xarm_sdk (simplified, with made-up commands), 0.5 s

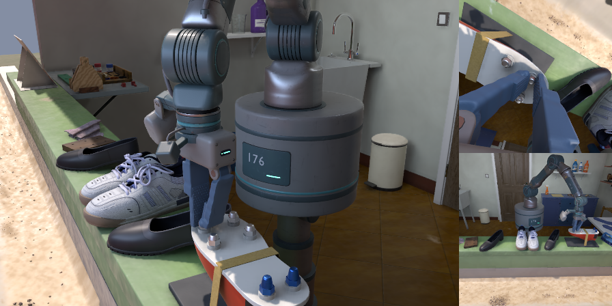R 588 169 144, -1 -1 -100, -20 -98 1, 12. Base. Camera 1060 598 470, -74 -59 -33, -62 79 -1
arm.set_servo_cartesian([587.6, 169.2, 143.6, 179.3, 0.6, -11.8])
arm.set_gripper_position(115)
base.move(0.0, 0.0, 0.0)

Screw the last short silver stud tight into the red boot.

arm.set_servo_cartesian([583.3, 171.6, 142.1, 179.3, 0.3, -45.9])
arm.set_gripper_position(84)
base.move(-0.1, 0.0, 0.0)
